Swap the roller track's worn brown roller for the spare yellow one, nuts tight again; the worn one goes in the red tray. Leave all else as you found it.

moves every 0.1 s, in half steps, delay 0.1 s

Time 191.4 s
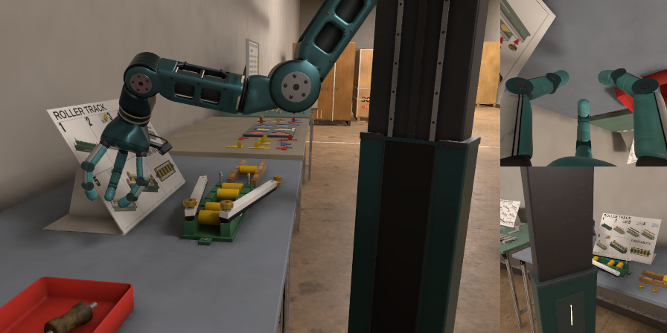C513 R433557435472592472528480406046t500469652i527516652m473516653e520505437

hold
hold
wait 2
B500500498
B498500491
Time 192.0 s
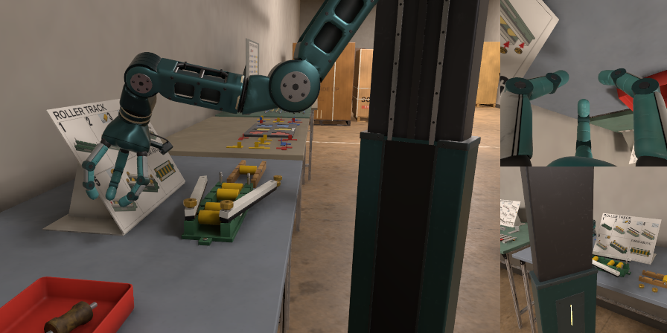C513 R433557436472592473528480406046t500469652i527516652m473516653e520505438

B496500480
R500500504 B494500470
B492500460
B490500452
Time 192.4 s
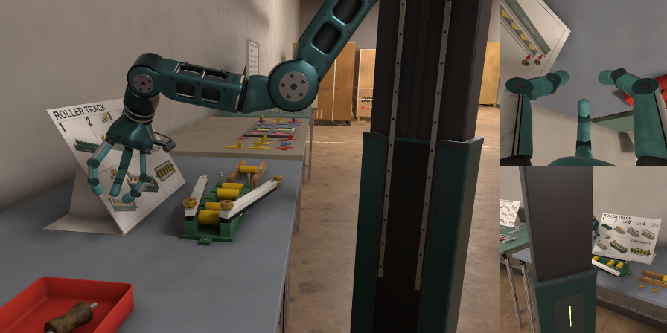C513 R433557444471592474523481405046t500469652i527516652m473516653e520505442

R502498502 B488501443
B487501436
B486501431
B484501427
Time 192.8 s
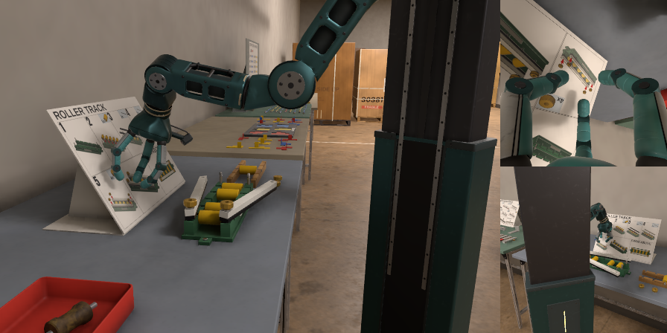C513 R437557472467592479507480402046t500469652i527516652m473516653e522505455

R500500502 B483501422
B483501420
B484501419
B484501419
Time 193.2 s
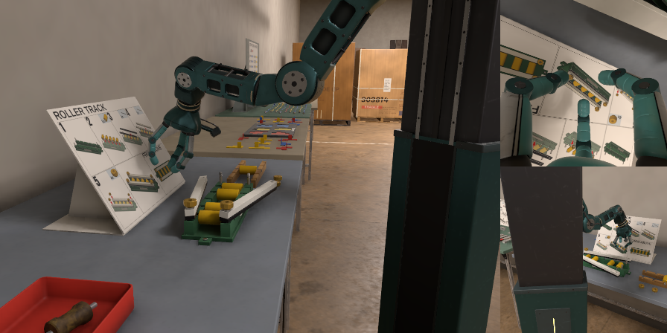C513 R449557509463592487484480403046t500469652i527516652m473516653e528505473

B484501420
B484501423
B485501428
B486501434
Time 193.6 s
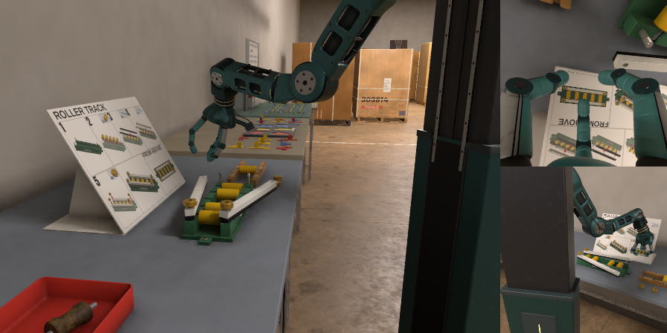C513 R470557542461592496462480410046t500469652i527516652m473516653e539505489

R500500498 B487501440
B489501448
B491501456
R498500498 B493501466
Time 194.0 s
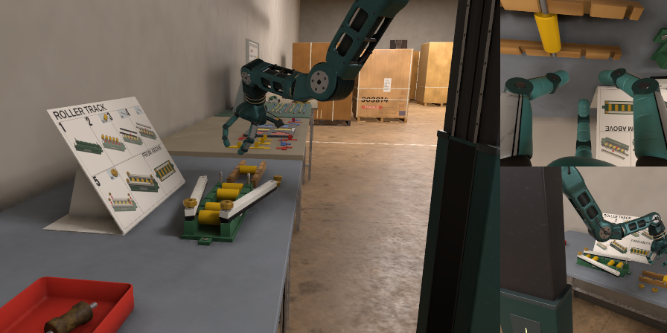C513 R492557564461592503446480418046t500469652i527516652m473516653e549505499

R496500498 B495500475
B497500486
R496500498
R498500498
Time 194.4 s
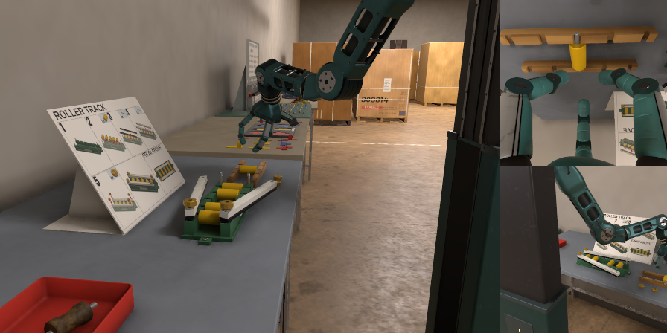C513 R502557572461592506440480423046t500469652i527516652m473516653e554505503

hold
hold
hold
R496508504
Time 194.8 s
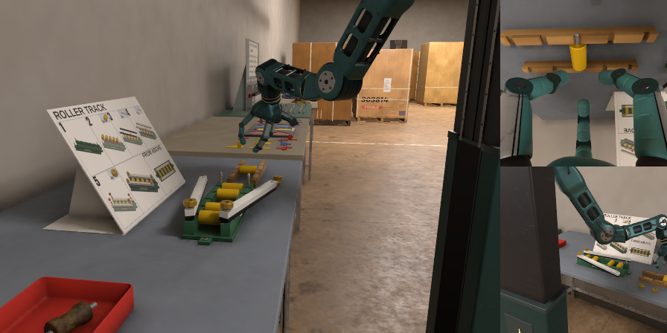C513 R502557572462592507440480423046t500469652i527516652m473516653e554505503

R488520505
R480530509500498500500
R476538511
R476546511500498500500
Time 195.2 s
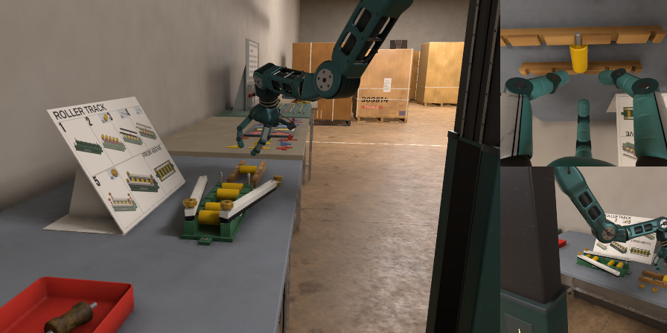C513 R500561573462592506440480422046t500469652i527516652m473516653e553504504

R478550511500496500500
R486548507
R494542502
R500532500
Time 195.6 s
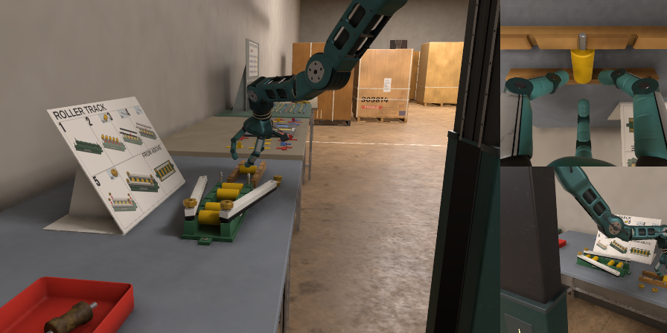C513 R495571575462592505442480421046t500469652i527516652m473516653e548499509

R500520500502500500500
R500512500
hold
hold
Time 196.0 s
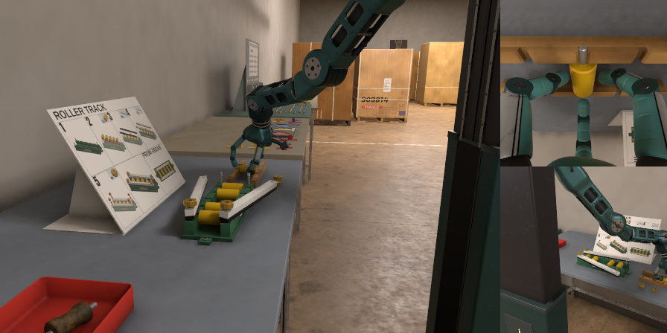C513 R495576575461592505442480421046t500469652i527516652m473516653e547497510

hold
Rt500505500i496498500m505497500
Rt500510500i491495500m509495500
Rt500503499i497498499m504498498
Rt500501500i499500500m501499500
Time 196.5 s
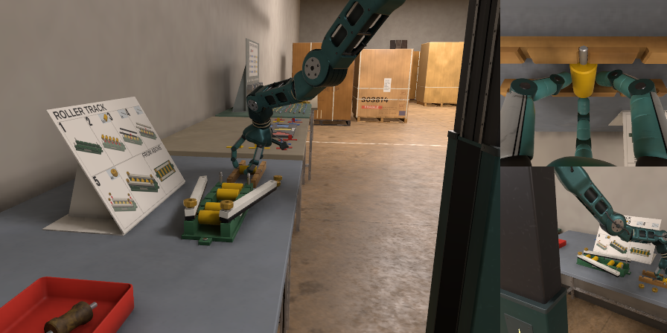C513 R495576575461592506442480421034t500475653i522513652m478512653e547497511

Rt500501500i499500500m501500500
Rt500505499i495497499m505497499
Rt500508498i491495497m509495497
Rt500509496i488493495m511494495
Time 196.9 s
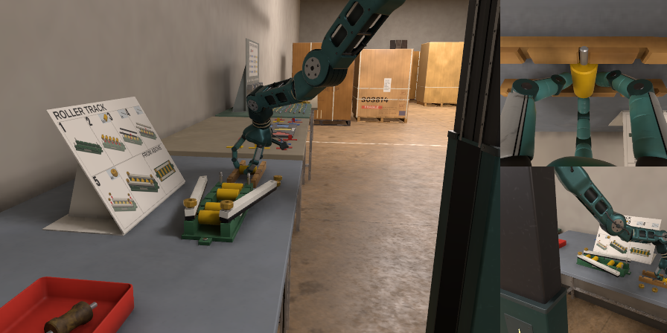C513 R495576575462592506442480421032t500475652i522513652m480511652e547497510

R500494500
R500484500m509495496
R500472500t500508497
R500460496
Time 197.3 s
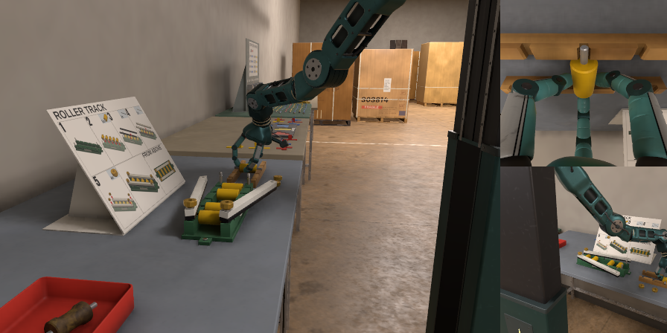C513 R495574576462592506442481421029t500476652i521512652m482511651e547498510

R498448490
R497438478
R494438458
R491444434
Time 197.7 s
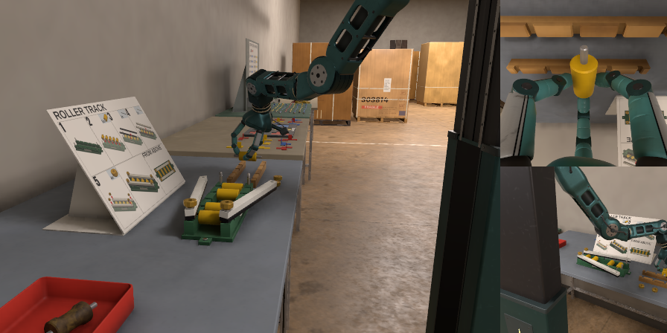C513 R495563572461592506442481421029t500476652i521512652m482511651e549501506

R488460413
R486480403
R484494397
R484498395
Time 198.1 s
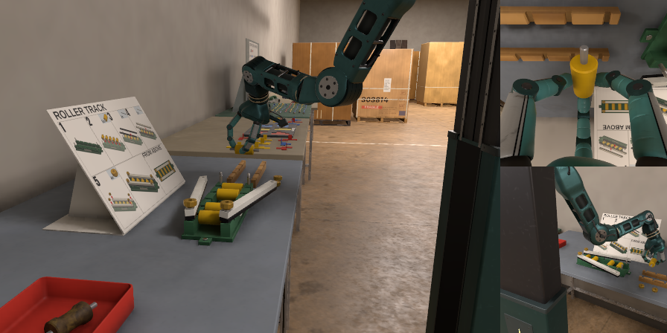C513 R492555553461592506442481421029t500476652i521512652m482511651e553508495

R484500395
R484502395
R484502395
R484500395
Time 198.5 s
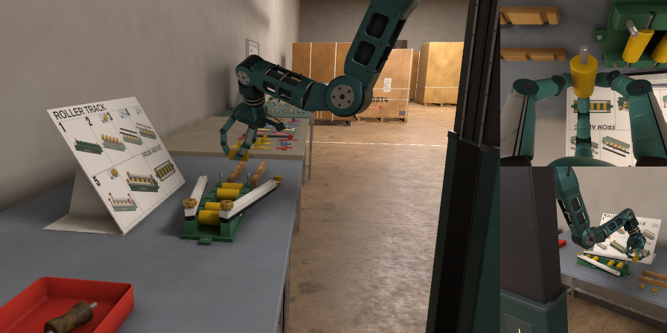C513 R489555531461592506442481421029t500476652i521512652m482511651e556512483

R482500397
R484500397i490493495m508496497
R484500397i490492495
R484504397i490492495
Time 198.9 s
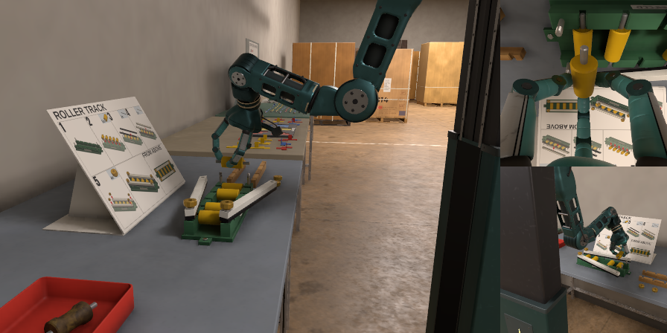C513 R485555508462592506442481421029t500476652i521512652m482511651e559514475

R486510403i490492495
R488518415i490492495
R491528434i490492495
R492536456i490492495
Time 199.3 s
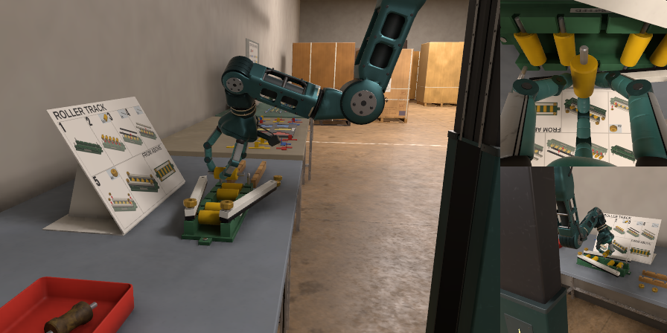C513 R482558489462592506442481421029t500476652i521512652m482511651e559514469

R495538474i490492495
R498532490i490492495
R502522498i490492495
R502510500i490492495
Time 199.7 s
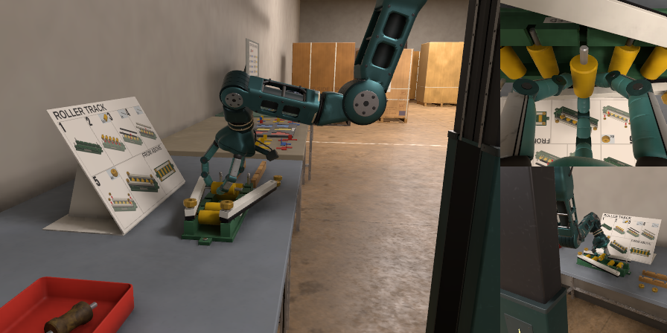C513 R481566484462592506442481421029t500476652i521512652m482511651e559515467

Ri490492495
Ri490492495
Ri490492495
R498502500i490492495
R496504502500500498500i490492495
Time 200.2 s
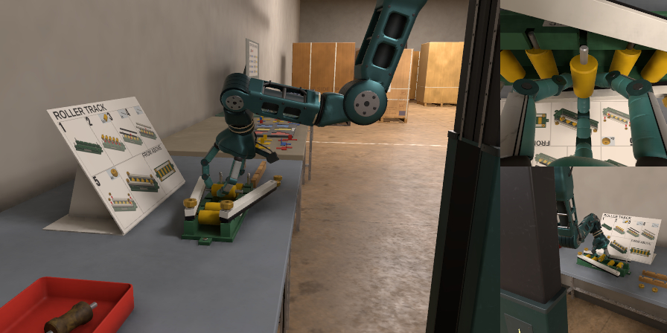C513 R482567484462592506442480421029t500476652i521512652m482511651e560515467

R496508502i490491495
R498510502i490491495
R500512500i490491495
R502512500i490491495
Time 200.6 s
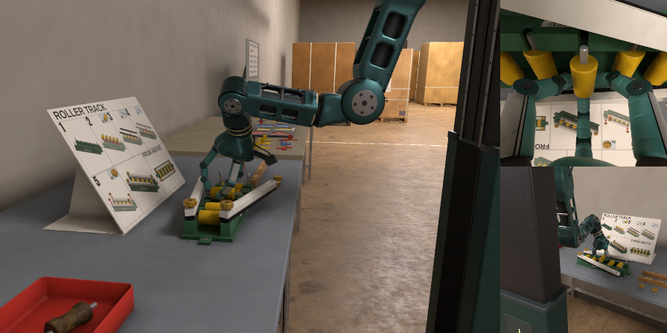C513 R481569484462592506442481421029t500476652i521512652m482511651e558514467

R502512500i490491495
R500512500i490491495
R500512500i490491495
R500510500i490491495
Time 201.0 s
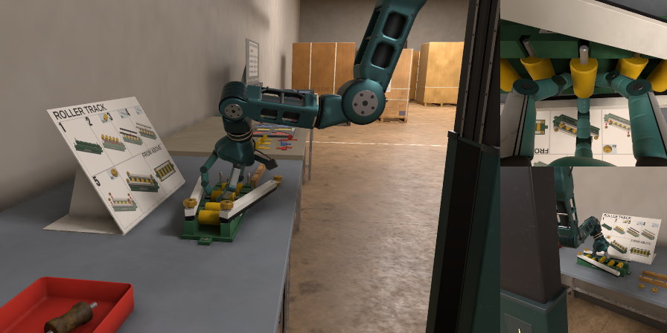C513 R481571484462592506442481421029t500476652i521512652m482511651e559514467

R500510500i490491495
R500508500i490491495m507496497
R500506500i490491495
Ri490491495
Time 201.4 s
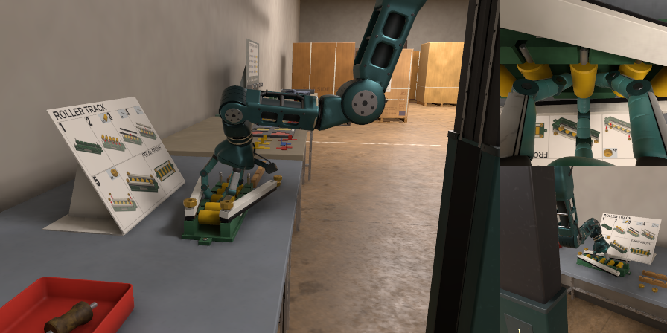C513 R481573484462592506442481421029t500476652i521512652m482511651e559514467

Ri490491495
Ri490491495
Ri490491495
Rt500504499i495495498m503498499
Rt500499500i499500500m501500500
R500500500i501500500m499500500
Rt500499500i502501500m499501500
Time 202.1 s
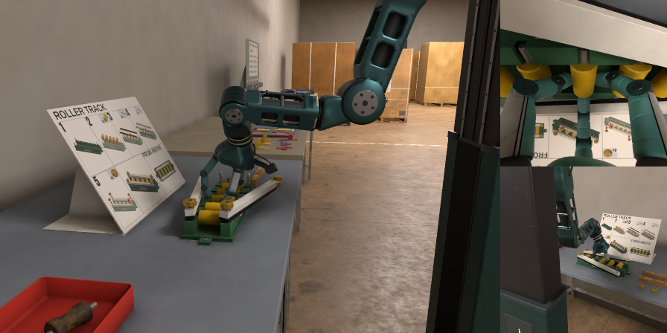C513 R481573484462592506442481421031t500475652i521512652m481511652e559514467

Rt500498500m498501500
Rt500497500i503502500m497502500
Rt500497500i504502500m496502500
Ri505503500
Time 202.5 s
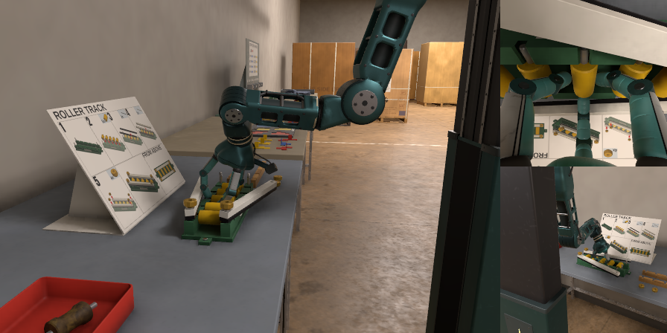C513 R481573484462592505442481421036t500472652i522513652m479512652e559514467

Ri505503500m499501500
hold
Ri506503501
hold
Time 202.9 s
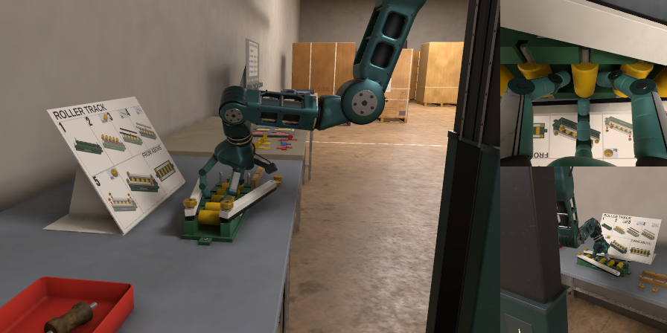C513 R481573485462592505442481421039t500471652i523514651m477513652e558514468

R500494496
R500486496i506504502
R500474498
R500464500i504502501
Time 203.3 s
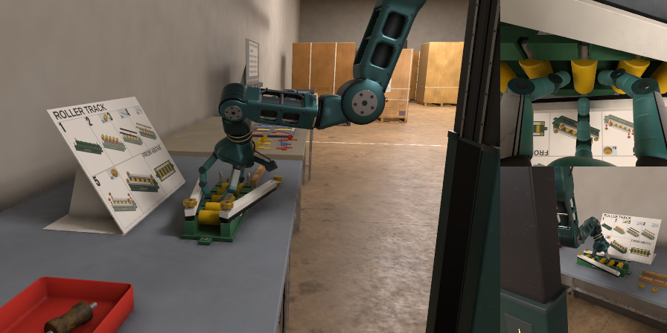C513 R481571484462593505442481421042t500471652i528516653m477513652e558514467

R498456510500494496500i498499500m498501500
R493452528498484490500t500499500
R484458553499474484500i497498499
R477474577497468482500m498501500
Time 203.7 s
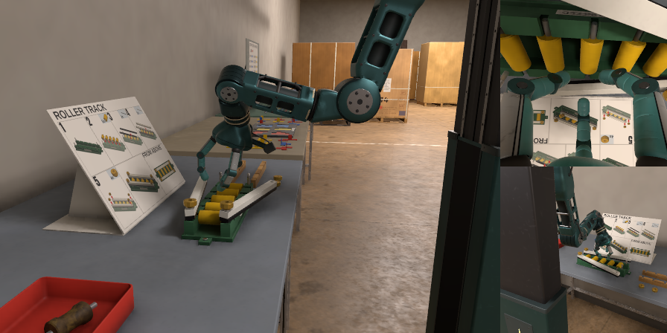C513 R480562488466594502447483417043t500470652i528516653m475514652e556514468

R472492593495464482500m499501501
R472502599495462482500
R472504599495462482500
R472506597493464484500
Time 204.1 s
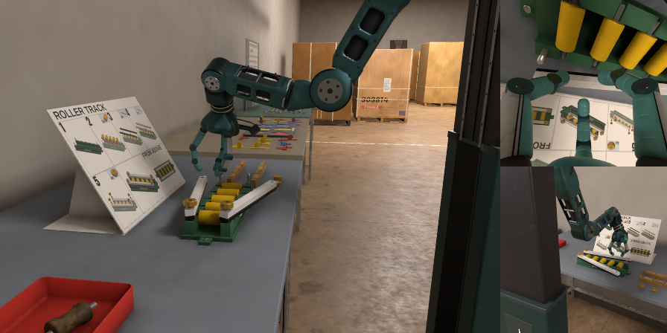C513 R475560507481598491469485406044t500470652i526515652m474515653e545509477

R474508589493466488500
R475510579492468490500
R479514563492474492500
R482520545494480494500
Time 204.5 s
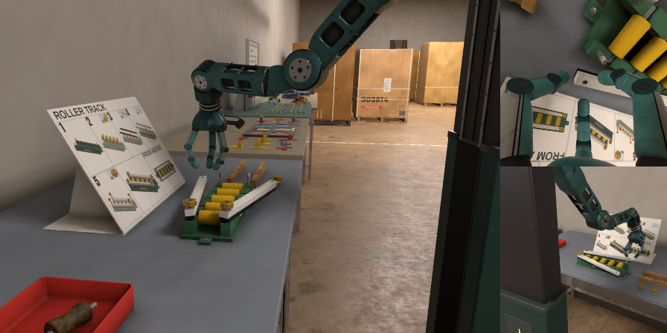C513 R470562526494598481492481402044t500470652i526515652m474515653e533498490

R489524526496484496500
R494522510496488496500
R496516498498492498500
hold
